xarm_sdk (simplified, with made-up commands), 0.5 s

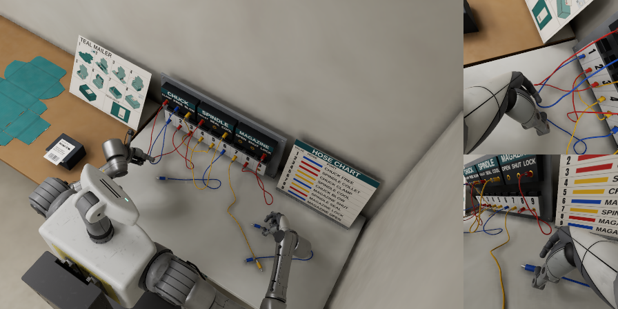R 567 -321 34, -16 62 -77, 97 25 1, 11, tips 16 31 122, 18 70 124, 7 47 80, -11 43 71. L 514 219 130, 47 -69 -55, -18 -69 70, 12, tips 16 -31 122, 18 -71 123, 7 -47 80, -11 -44 71. Base. Camera -201 -482 1715, 49 23 -84, 53 -84 8
right.set_servo_cartesian([566.8, -320.9, 34.1, 179.6, -39.7, 104.9])
right.set_gripper_position(92)
right.move_thumb(16.5, 31.2, 122.4)
right.move_index(17.8, 70.2, 124.0)
right.move_middle(7.2, 47.0, 80.1)
right.move_ring(-10.7, 43.5, 71.2)
left.set_servo_cartesian([514.0, 218.6, 130.2, 127.9, -26.9, 15.1])
left.set_gripper_position(97)
left.move_thumb(16.4, -30.9, 122.1)
left.move_index(18.2, -70.6, 123.3)
left.move_middle(7.0, -47.2, 79.8)
left.move_ring(-10.6, -43.5, 71.1)
base.move(0.0, 0.0, 0.0)

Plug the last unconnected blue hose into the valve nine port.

right.set_servo_cartesian([558.0, -295.5, 0.8, 179.9, -39.9, 104.5])
right.move_thumb(16.3, 31.3, 122.5)
right.move_index(17.3, 69.8, 123.9)
right.move_middle(7.1, 47.1, 80.3)
right.move_ring(-10.7, 42.7, 71.1)
left.set_servo_cartesian([514.0, 218.9, 130.2, 127.8, -26.9, 15.2])
left.move_thumb(16.1, -30.6, 122.0)
left.move_index(17.5, -70.7, 123.7)
left.move_middle(7.0, -47.3, 80.0)
left.move_ring(-10.7, -43.9, 71.4)
